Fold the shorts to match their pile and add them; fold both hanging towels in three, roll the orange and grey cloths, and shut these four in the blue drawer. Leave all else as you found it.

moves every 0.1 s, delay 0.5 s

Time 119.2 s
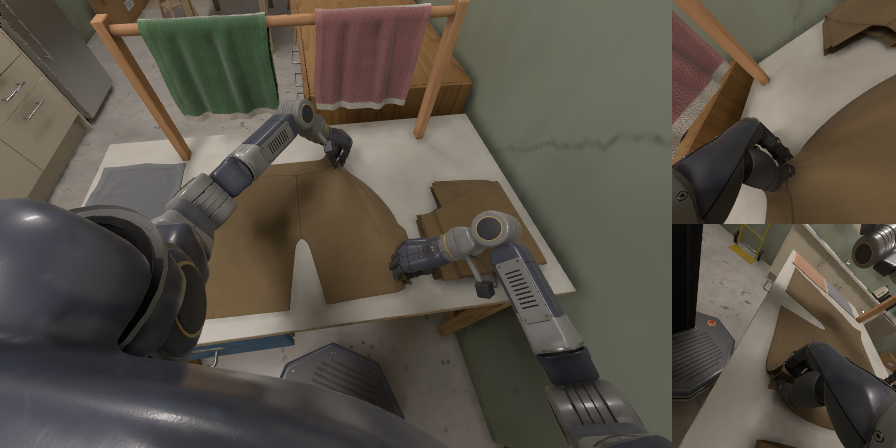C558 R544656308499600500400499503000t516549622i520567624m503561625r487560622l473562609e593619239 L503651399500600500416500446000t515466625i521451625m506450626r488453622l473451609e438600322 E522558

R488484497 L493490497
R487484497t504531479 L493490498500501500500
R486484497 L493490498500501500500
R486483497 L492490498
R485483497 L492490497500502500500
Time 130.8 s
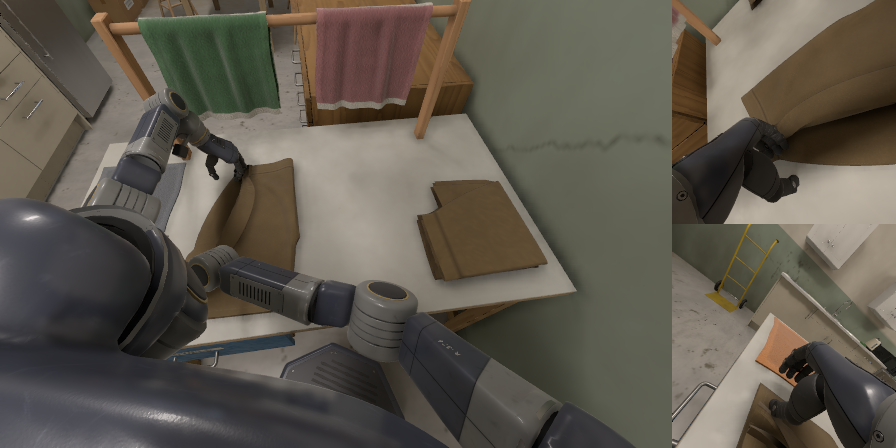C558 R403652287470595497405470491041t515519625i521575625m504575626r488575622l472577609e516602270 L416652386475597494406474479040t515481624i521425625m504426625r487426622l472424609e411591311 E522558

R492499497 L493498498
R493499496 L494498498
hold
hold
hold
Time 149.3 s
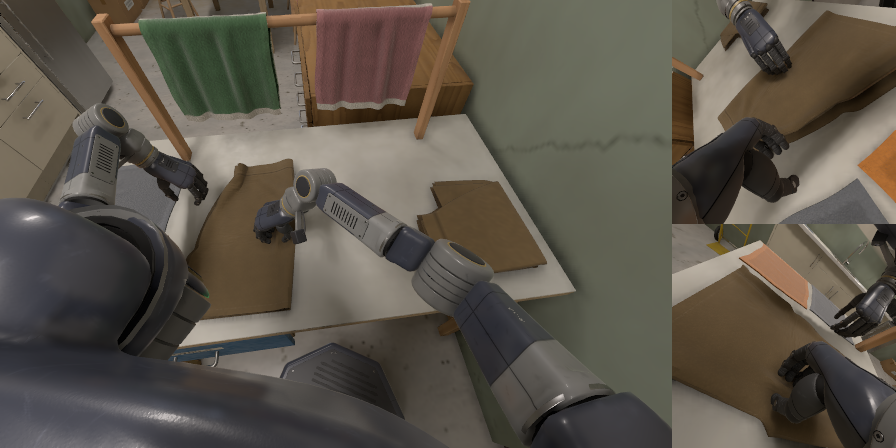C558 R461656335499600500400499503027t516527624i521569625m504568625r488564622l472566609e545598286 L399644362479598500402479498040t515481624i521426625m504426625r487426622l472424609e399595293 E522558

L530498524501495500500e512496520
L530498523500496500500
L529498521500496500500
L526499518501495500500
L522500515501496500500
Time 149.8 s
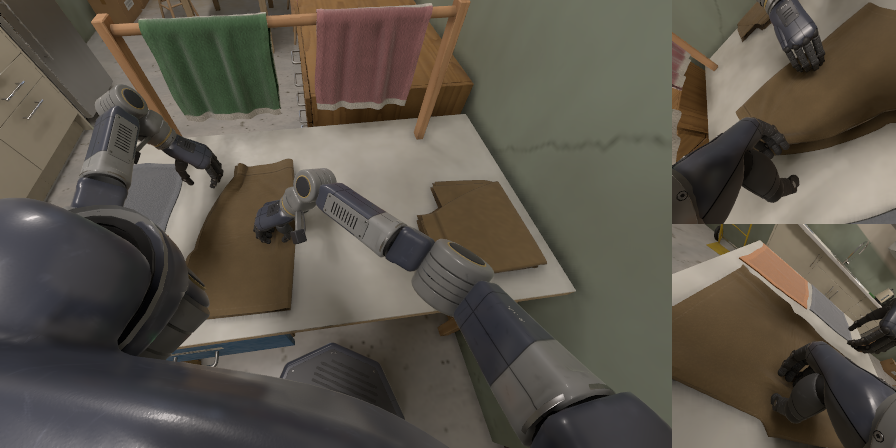C558 R461656334499600500400499503027t516527624i521569625m504568625r488564622l472566609e544598285 L412641376480598498403480488040t515481624i521426625m504426625r487426622l472424609e403593303 E522558

L517503512500497500500
L514507509
L511514506
L509521504
L507523503501500500500
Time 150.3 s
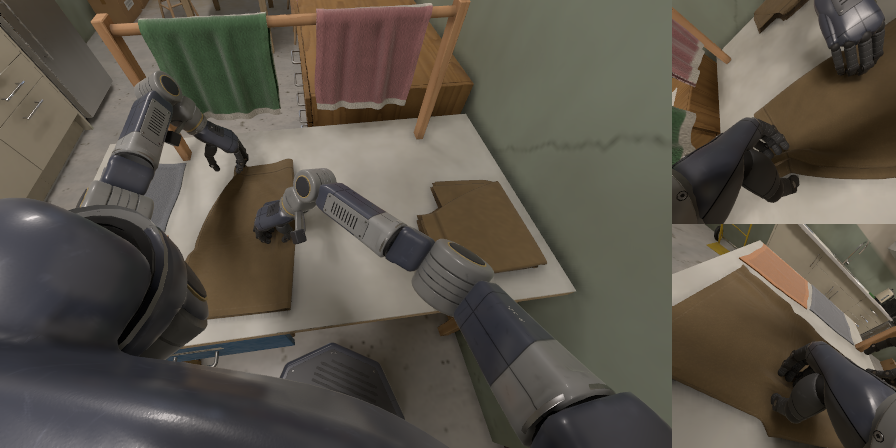C558 R460656334499600500400499503027t516527624i521569625m504569625r488564622l472566609e544598285 L425641386480598496404480481040t515481624i521426625m504426625r487426622l472424609e410591312 E522558

L505521502
L503512501
hold
hold
L501499498
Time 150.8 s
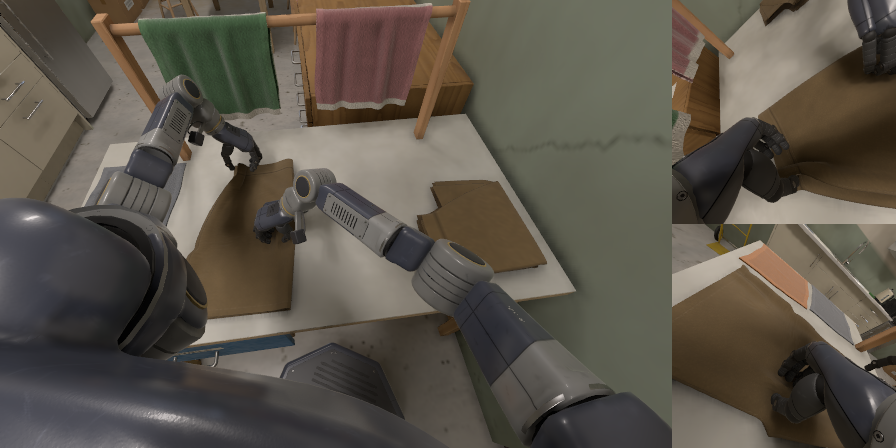C558 R460656334499600500400499503027t516527624i521569625m504569625r488564622l472566609e544598285 L431649391480598495404480479040t515481624i521426625m504426625r487426622l472424609e416593315 E522558

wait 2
L498499498
L494499498
L492499498
L491499497
L490499497
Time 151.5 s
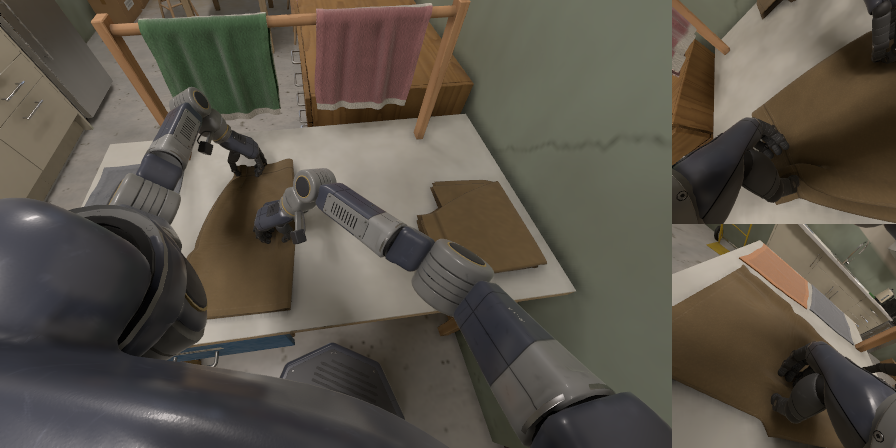C558 R460656334499600500400499503027t516527624i521569625m504569625r488564622l472566609e544598285 L432653391480598496404480479040t515481624i521426625m504426625r487426622l472424609e417594315 E522558

L489499497
L489499497
L489500497
L488500497
L488499497
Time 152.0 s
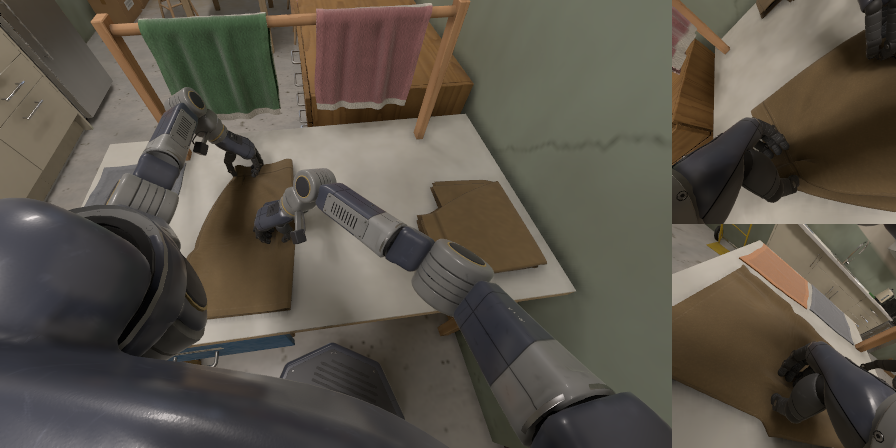C558 R460656334499600500400499503027t516527624i521569625m504569625r488564622l472566609e544598285 L428653391480598496404480479040t515481624i521426625m504426625r487426622l472424609e416593315 E522558

L487499497499499501500
L487500497
L487500497
L486499497
L485499496
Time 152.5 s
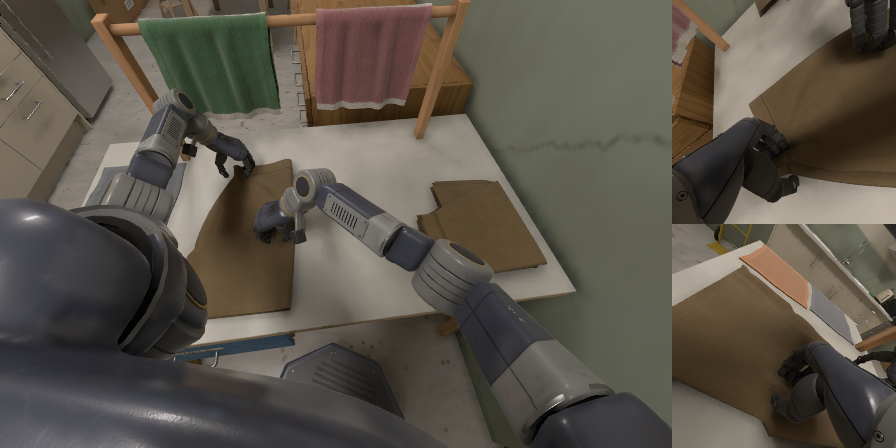C558 R460656334499600500400499503027t516527624i521569625m504569625r488564622l472566609e544598285 L421653390480598496404480479040t515481624i521426625m504426625r487426622l472424609e415592315 E522558

L486500496
L488500497
L491498497
L494495497
L494493496
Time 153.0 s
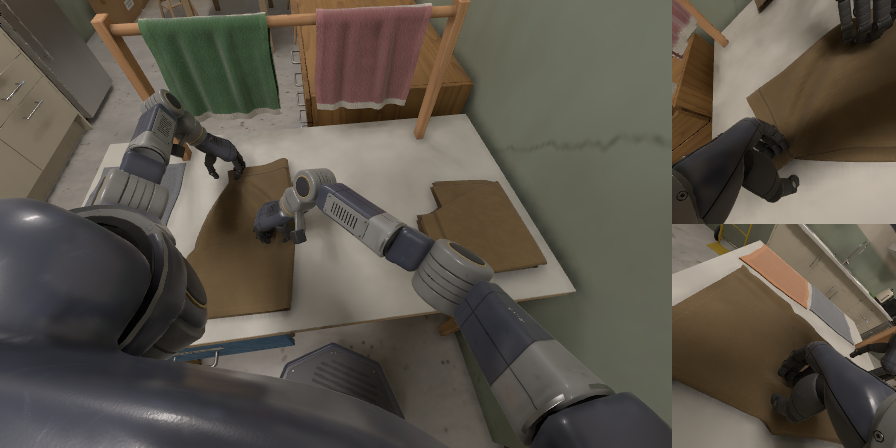C558 R460656334499600500400499503027t516527624i521569625m504569625r488564622l472566609e544598285 L414653389480598495405479478040t515481624i521425625m504425625r487426622l472424609e414590315 E522558

L496490496e494495498
L497489496
L497488497
L498487497
L500487498
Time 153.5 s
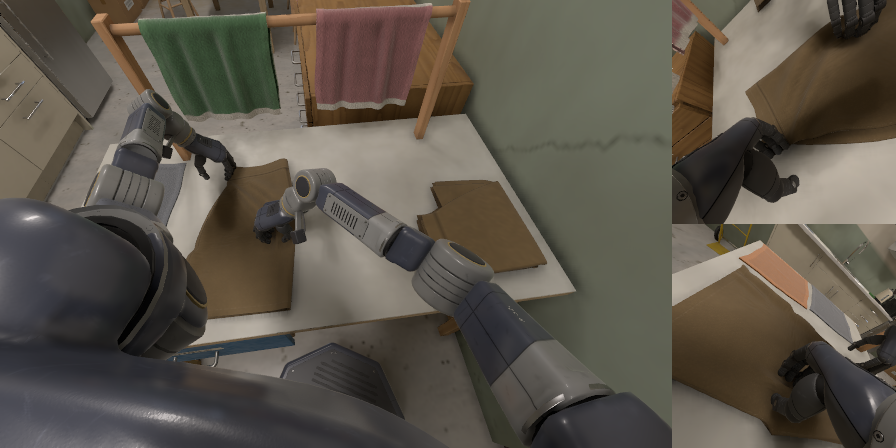C558 R460656334499600500400499503027t516527624i521569625m504568625r488564622l472566609e544598285 L409653388480598495405479478040t515481624i521425625m504426625r487426622l472424609e412588315 E522558

L500489497
L500493498
hold
hold
hold
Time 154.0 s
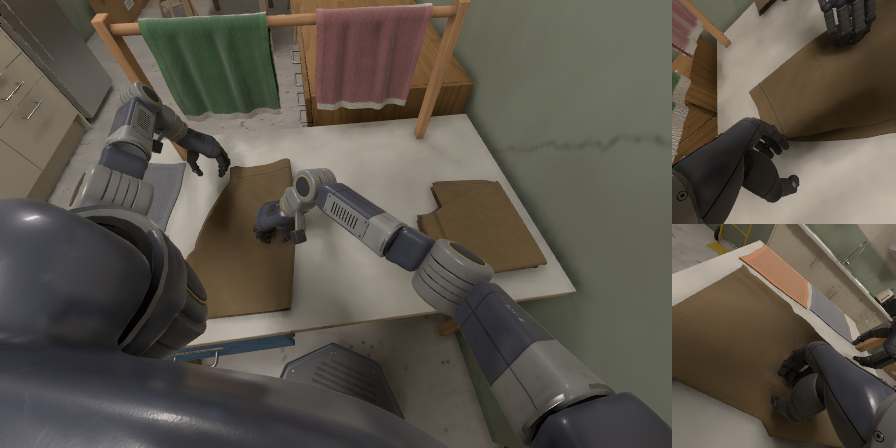C558 R461656334499600500400499503027t516527624i521569625m504568625r488564622l472566609e545598285 L407647387480598495405479478040t515481624i521426625m504426625r487426622l472424609e409586314 E522558

R503498499500501499500t500497501i500501500m500501500r500501500l500501500 L503496497501497499500t500506500i500494500m500493500r500493499l501495500
R504493500500502499500t499493501i500505501m500505501r500508501l500508501 L505494495502493498500
R504488501500503499500t500488501i500510501m500510501r500512500l500512500 L506492493502490497500l500495500
R504484501500504500500t500489500i500510500m500511500r500512500l500515500 L507492492501488496500r500498500l500497500
R504483502500504500500t500492500r500511499l501511499 L507491492502487496500i500499500
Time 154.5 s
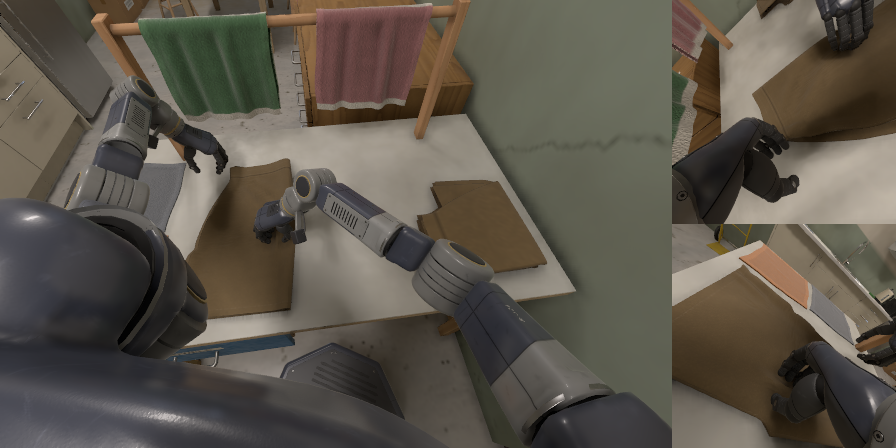C558 R461656334499600500400499503027t516527624i521569625m504569625r488564622l472566609e544598285 L406645387480598495405479478040t515481624i521426625m504426625r487426622l472424609e409586313 E522558

R505483502500504499500 L508492492502486496500l500499500
R505485504500505499500r500504500 L508494492502485496500e494512481
R506487504500508500500 L508495492502485497500
R507489504500512500500 L508495491502485497500
R508490505500515500500 L509496490502486498500
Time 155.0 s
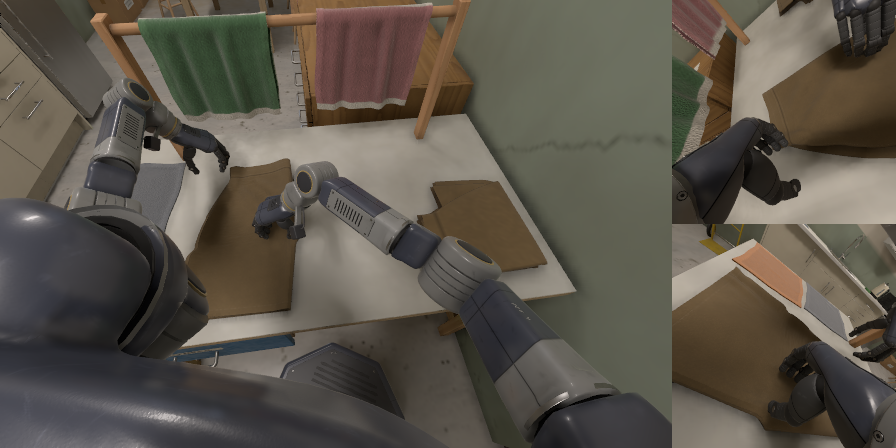C558 R462650335500600500400500509050t515514624i521580626m504580625r488577622l472581609e548597286 L410641384486599495410485460052t515487624i521420625m504419625r487419621l473417609e405592304 E522558

R508490506500517500500 L508496490502486498500
R508491506501517500500e510498501 L508496491502485498500
R509492506501516500500 L508496492502485498500
R510492508500516500500 L508497492502486499500
R510494508500516500500 L507498491502487499500
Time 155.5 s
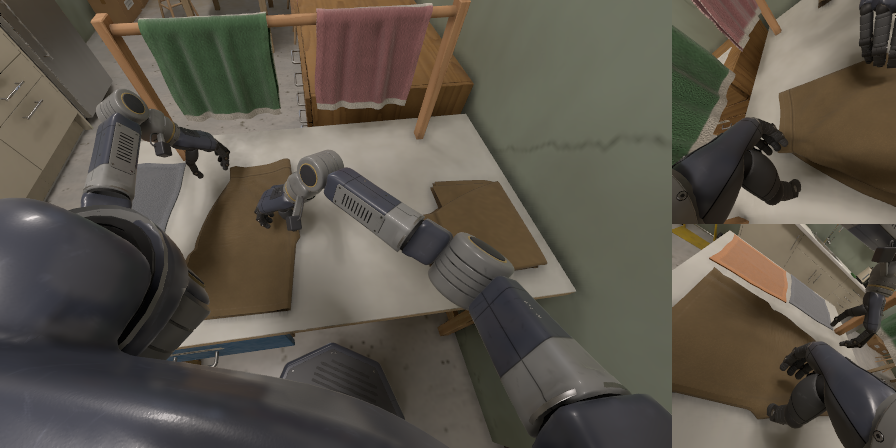C558 R466643338501600499404501527053t515513624i521580625m504581625r488581622l473583609e552596287 L414639380493600496424492436053t515487624i521419625m504419625r487419621l473417609e403601293 E522558

R509495507500515500500 L506498492502487499500
R509496506500514500500 L505498493501488499500
R509497507500513500500 L505498493501489499500
R509498506500511500500 L505499493501491499500
R507498505500509500500 L504499495501492499500
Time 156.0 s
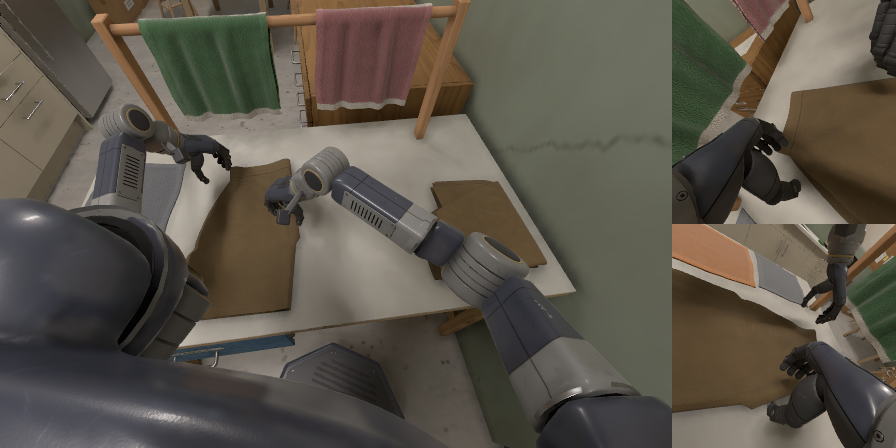C558 R470639343501600500417501555053t515513624i521580625m504581625r488581622l473583609e557596287 L418637376497600498444497417053t515487624i521419625m504419625r487419621l473417609e406609284 E522558

R504499502500505500500 L502499497
hold
L501499498500500500500
hold
R501499499
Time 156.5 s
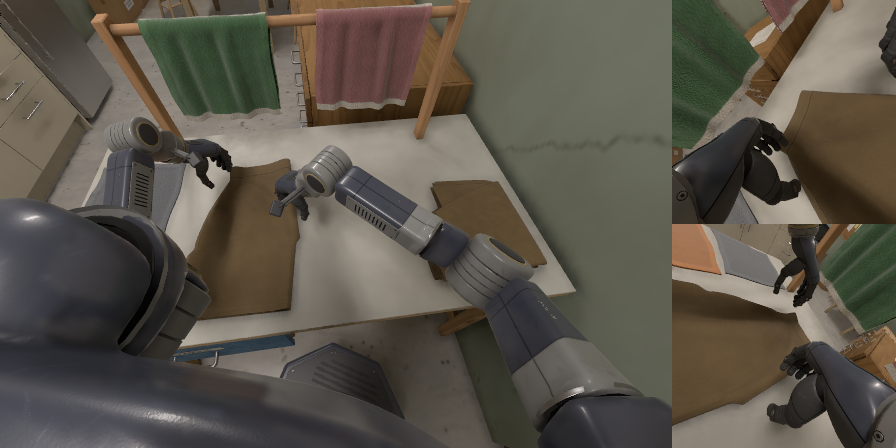C558 R475638347500600499432501573053t515513624i521580625m504581625r488581622l473583609e558597287 L420637373500600500462500408053t515487624i521419625m504419625r487419621l473417609e409614279 E522558

R503499499 L502499499 B500500501
R505499499500501500500 L505499500 B500501502
R506500499 L508499501500501500500e498498502 B500502504
R508500499500501500500 L509500502500502500500 B499503506
R510500499501502500500 L511500502 B499503508
R512499498501502500500e510501499 L514499502501502500500 B499504509
R515499498500502500500 L518498503501503500500 B499505511
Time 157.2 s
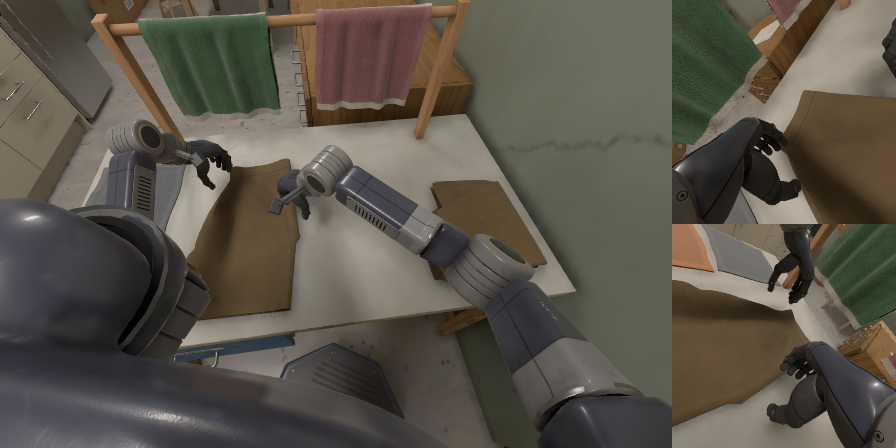C558 R476638347501600499432501574053t515513624i521580625m504581625r488581622l473583609e559597286 L421637373500600500462500407053t515487624i521419625m504419625r487419621l473417609e410614278 E522558

R518499500500502500500 L520499504 B499506513
R519500499500503500500 L521499504500502500500 B499506514
R520499498500503500500 L523499504500503500500 B499507515
R522499498500503500500 L525499504500504500500 B499507516
R524500498500504500500 L527499504500504500500 B499508518
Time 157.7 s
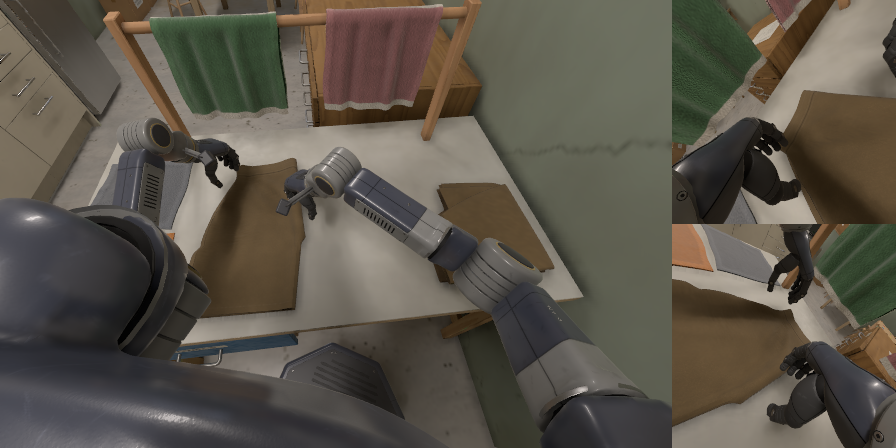C558 R481638347500600500435500576053t515513624i521580625m504581625r488581622l473583609e563598286 L427637375499600500459500409053t515487624i521419625m504419625r487419621l473417609e410614280 E522558

R525500498500504500500 L530499505500504500500 B498508519
R526499497500504500500 L531499504501504500500e503497512 B498509520
R527499496500504500500 L532499503501504500500 B498509521
R529499495500504500500e518503490 L533499503500504500500 B498510522
R530500495500504499500 L535499504500505500500 B498510522
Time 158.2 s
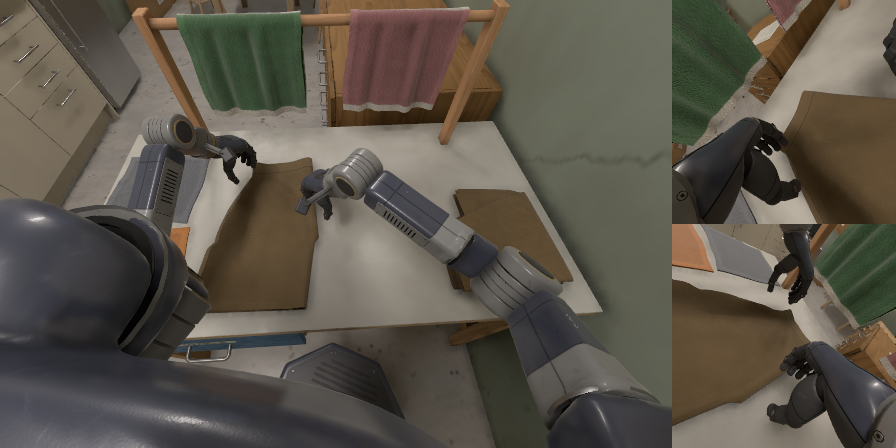C558 R491638347500600500439500579053t515513624i521580625m504581625r488581622l473583609e570601282 L439637377499600500454500411053t515487624i521419625m504419625r487419621l473417609e411614285 E522558

R531499495500505499500 L536499503500505499500 B498510523
R531499495499505500500 L537499502500505499500 B498510524
R531499494499505500500 L537499501500504500500 B498510524
R531499493500505500500 L537499501501504500500 B498510524
R531500492500505500500 L538499500501505500500e510494517 B498511524
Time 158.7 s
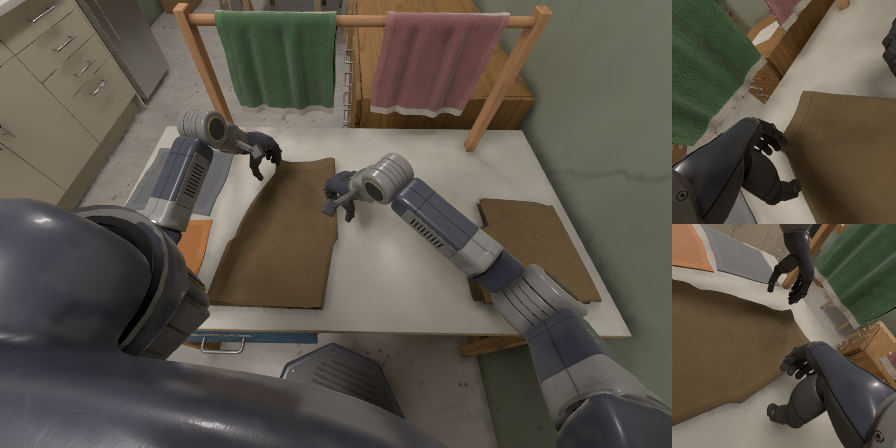C558 R508638346500600500446500584053t515513624i521580625m504581625r488581622l473583609e581604275 L459637380499600500446500416053t515487624i521419625m504419625r487419621l473417609e415613293 E522558

R531500491500505500500 L538499499500505500500 B498511525
R531500491500505500500e514504482 L537499499500505500500 B498511525
R530500491500504500500 L537499498500505500500 B498510524
R530499490500504500500 L537499497500505500500 B498510523
R529499490500505500500 L536499497501505500500 B498510523
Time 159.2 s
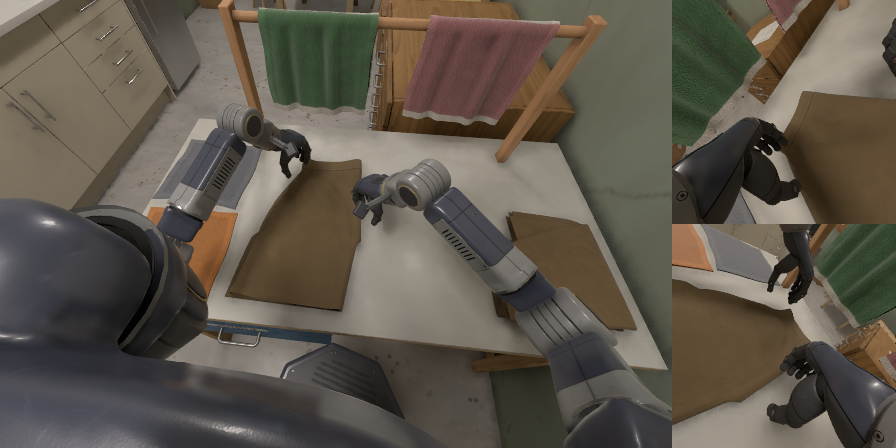C558 R523638343500600499454501589053t515513624i521580625m504581625r488581622l473583609e587608266 L477637382500600500440500420053t515487624i521419625m504419625r487419621l473417609e419611301 E522558

R528499490500505499500 L534499496501504499500 B498510523
R526500489500504499500 L533499495500504499500e514494514 B498510522
R526500489500504500500 L532499495500504500500 B499509521
R525500490499504500500 L530499495500504500500 B499509520
R523499490499504500500 L529499495500504500500 B498508519
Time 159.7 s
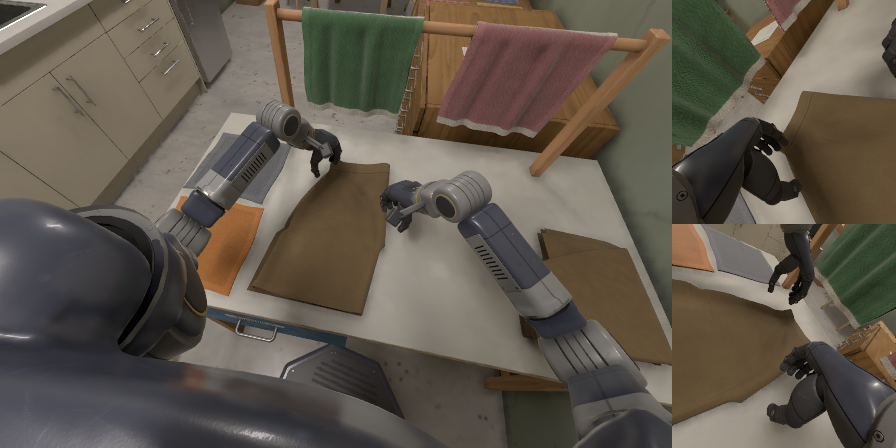C558 R540638338500600500463500593053t515513624i521580625m504581625r488581622l473583609e594612254 L499637381499600500432499427053t515487624i521419625m504419625r487419621l473417609e428609310 E522558

R521499490500503500500e505501485 L527499495501504500500 B498508517
R519499490500503500500e505501486 L524499495501503500500 B499507516
R518500491500503500500e503501488 L523499495500503499500 B499507515
R516500492500503500500 L521500495 B499506514
R514499493500503500500 L518499495500502500500 B499505513
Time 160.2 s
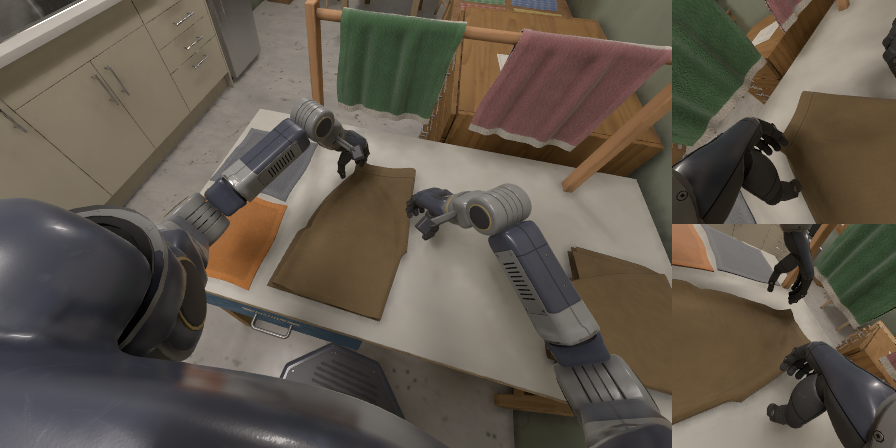C558 R553638333500600499469501595053t515513624i521580625m504581625r488581622l473583609e596615245 L514637379499600500427499432053t515487624i521419625m504419625r487419621l473417609e435606316 E522558

R512499493 L515499495501503500500 B499504511
R511500494500502500500 L513499496 B499504509
R509500494 L511499496500501500500 B499504507
R506500496 L508499498500501500500 B500503506
R504499497500501500500 L506500498 B500502504
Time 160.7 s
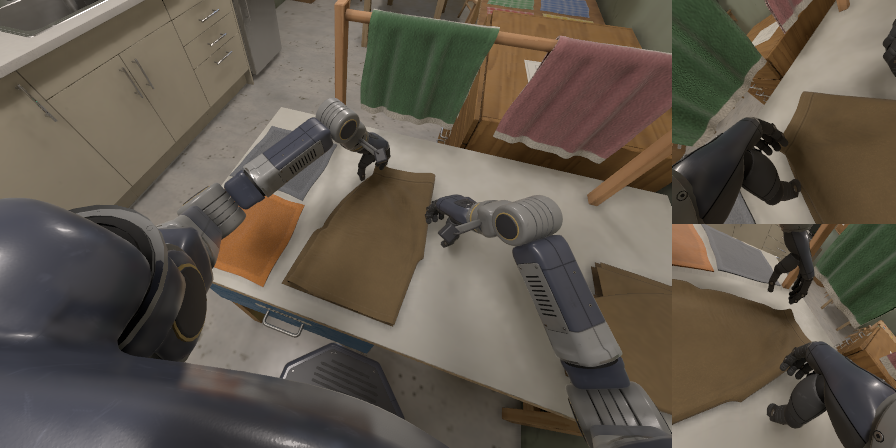C558 R563638329500600499475501597053t515513624i521580625m504581625r488581622l473583609e597616238 L527637377500600500423500436053t515487624i521419625m504419625r487419621l473417609e443604320 E522558

B500501503
L501499498
hold
hold
R500500499 L500500499
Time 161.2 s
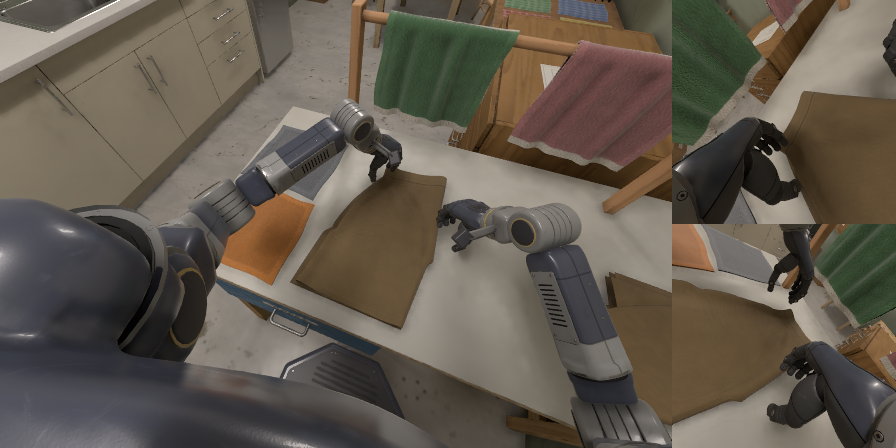C558 R568638327500600499477501597053t515513624i521580625m504581625r488581622l473583609e597617234 L533637376500600500421500438053t515487624i521419625m504419625r487419621l473417609e447603321 E522558

hold
hold
hold
E496500
E477497
E450493
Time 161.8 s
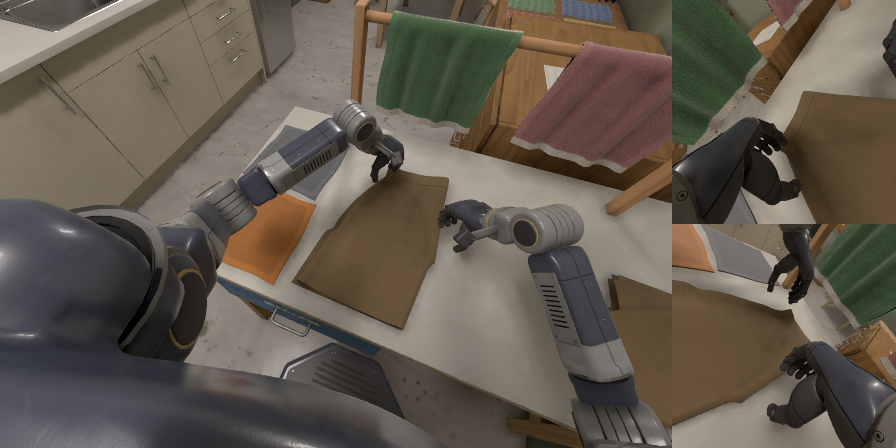C558 R568638326500600499478501598053t515513624i521580625m504581625r488581622l473583609e597617234 L534637375500600500421500438053t515487624i521419625m504419625r487419621l473417609e447603321 E522558

E426490
E421489
E438492
hold
hold
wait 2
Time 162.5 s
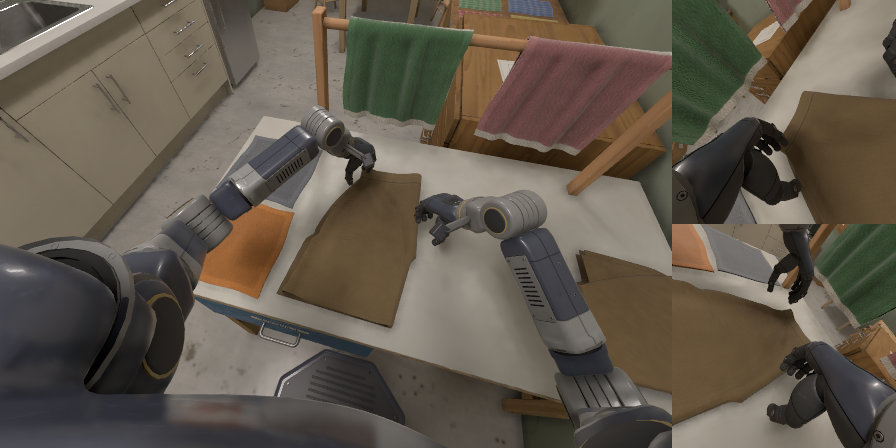C556 R546639338500600499458501591053t515513624i521580625m504581625r488581622l473583609e595617254 L502637379500600500436500423053t515487624i521419625m504419625r487419621l473417609e429604308 E510556

hold
hold
R500499500
R499499508500501501500 L501499502500499499500
R499500516500502501500 L502500505
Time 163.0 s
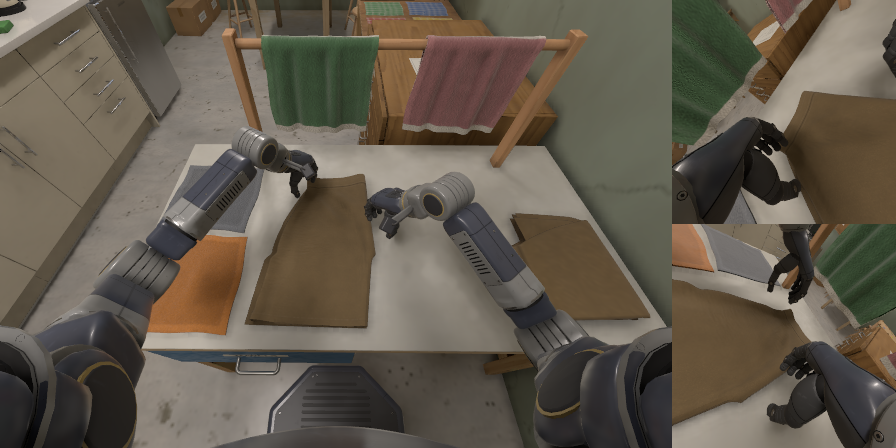C555 R528639344500600499443501582053t515513624i521580625m504581625r488581622l473583609e589618269 L477638377500600500450500413053t515487624i521419625m504419625r487419621l473417609e417604294 E500555

R499500521500503501500 L503500507500498499500
R498500524500504502500 L504501508500498498500
R497501526500504502500 L504501509500498498500
R497501526500504502500 L503501509500497498500
R497502527500504502500 L503502508500497497500
R497502528500504503500 L504504508500497497500
R496503528500505503500e494489519 L504505509499497498500
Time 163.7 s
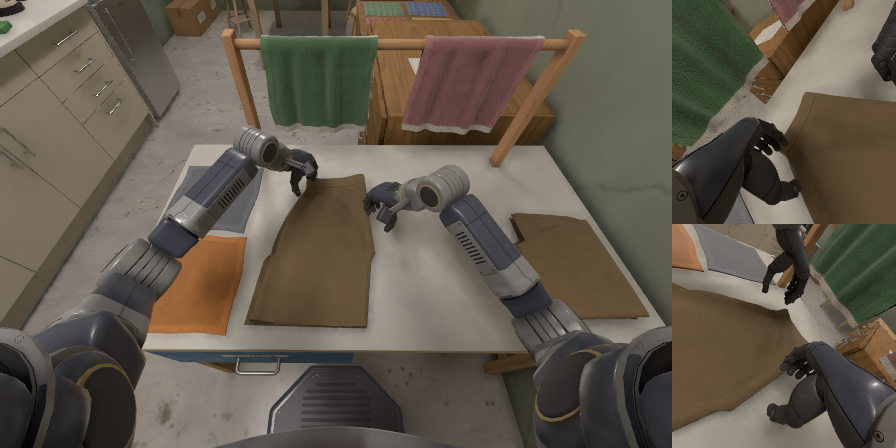C555 R527639353498600499447500585053t515513624i521580625m504581625r488581622l473583609e588615276 L479638380502600500452501412053t515487624i521419625m504419625r487419621l473417609e419603296 E500555

R495504527500505502500 L504506509499497498500
R495504526501505502500 L504507508500497497500
R494505525501505503500 L503507508500497497500
R494506524500505503500 L503507508500497497500
R494506523500505502500 L503508508500497498500
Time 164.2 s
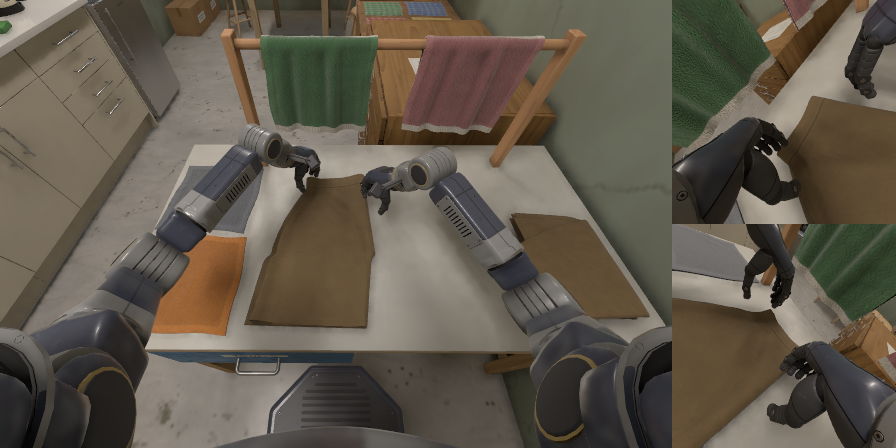C555 R525640367494600498452499588053t515513624i521580625m504581625r488581622l473583609e585610286 L481640385506600499457502410053t515487624i521419625m504419625r487419621l473417609e423602299 E500555

R493506521500505502500 L503509507500497498500
R493507520500504502500 L502508506500497497500
R493508518501503502500 L502509505
R493509516501502501500 L502510505500499499500
R494512513 L501511504
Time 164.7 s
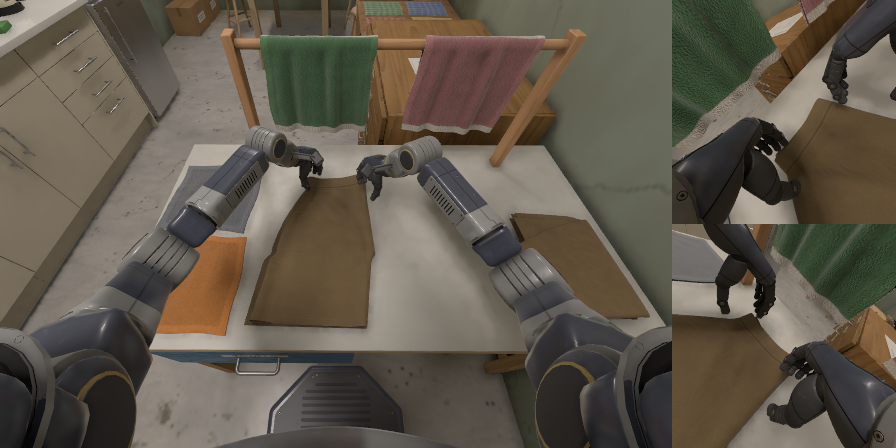C555 R522644382489599498461498592053t515513624i521580625m504581625r488581622l473583609e579606294 L483644390511599499462503408053t515487624i521419625m504419625r487419621l473417609e427602300 E500555

R494514511500501500500 L500512504
R494515509 L499512503
R495513508 L499510502
R497508504 L500506501
hold
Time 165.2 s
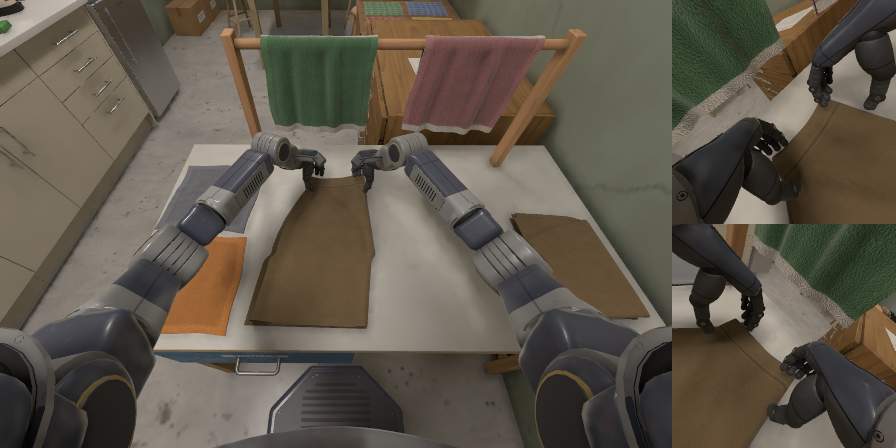C555 R518648393486599498466497594053t515513624i521580625m504581625r488581622l473583609e571602300 L484650394514599498466503406053t515487624i521419625m504419625r487419621l473417609e430602301 E500555

hold
hold
hold
hold
L499499498
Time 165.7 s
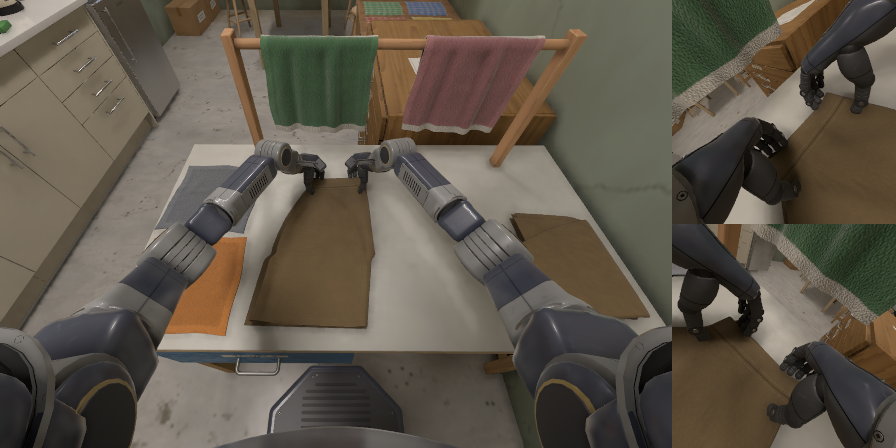C555 R516655397486599498467497594053t515513625i521580625m504581625r488581622l473583609e566601303 L484655395514599498465503406053t515487624i521419625m504419625r487419621l473417609e433602302 E500555

R499499498
L499499498
hold
hold
hold
R500500499 L500500499
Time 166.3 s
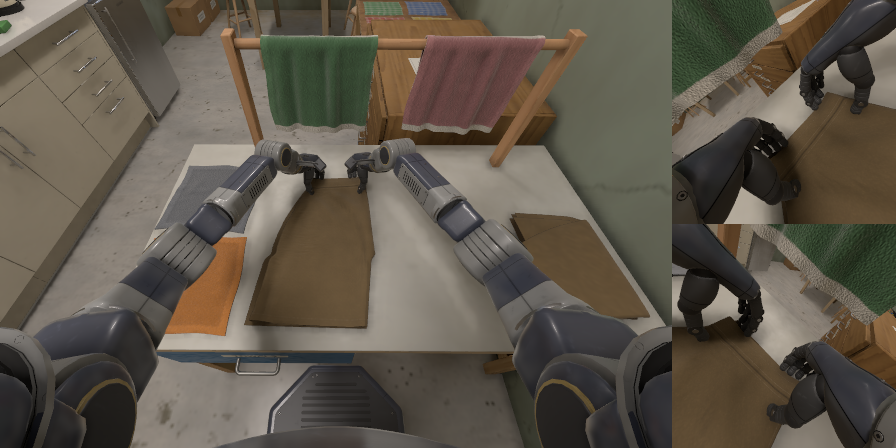C555 R516655397486599498467497594053t515513625i521580625m504581625r488581622l473583609e566601302 L484655395514599498466503406053t515487624i521419625m504419625r487419621l473417609e432602302 E500555

R500501499 L501502499
R500501499 L501504499
R500501498 L501504498
R499501498 L501504498
R499502499 L501505498
R500502499
L501505498
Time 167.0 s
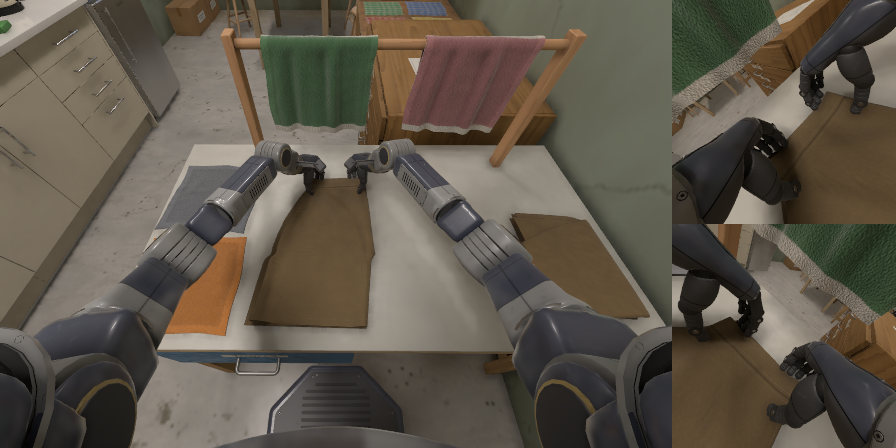C555 R516656397486599498467497594053t515513624i521580625m504581625r488581622l473583609e566601303 L484656396514599498466503406053t515487624i521419625m504419625r487419621l473417609e433602302 E500555

R500502499 Lt501500501
R500503499 L500505498
hold
hold
R500503499
Lt501499500
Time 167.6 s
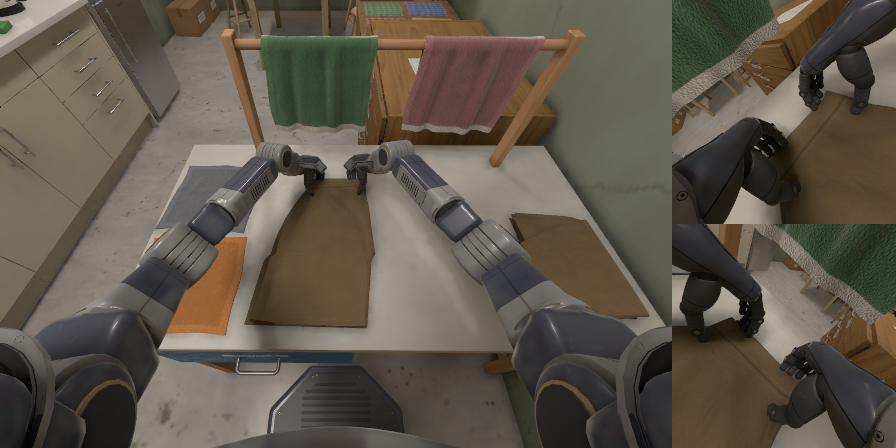C555 R515656397486599498467497594053t515513624i521580625m504581625r488581622l473583609e565601303 L484657396514599498466503406053t514488624i521419625m504419625r487419621l473417609e433602303 E500555

R500504499t501501500
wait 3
Rt501505500i500495500m500495500r500495500l500494500 Lt501495500i500505500m500505500r500505500l500506500
Rt500505500 Lt500495500
R500505499i500495500m500495500r500495500l500494500 Li500505500r500505500l500506500
Rt500505500i500495500m500495500r500495500l500494500 Li500505500m500505500r500505500l500505500
R500504499i500495500m500495500r500495500l500494500 Lt501495500i500505500m500505500r500505500l500505500
Rt501501500i500495500m500495500r500495500l500494500 L501506499t501500500i500505500r500505500l500505500
Ri500495500m500495500r500495500l500495500 Li500506500m500505500r500505500l500505500
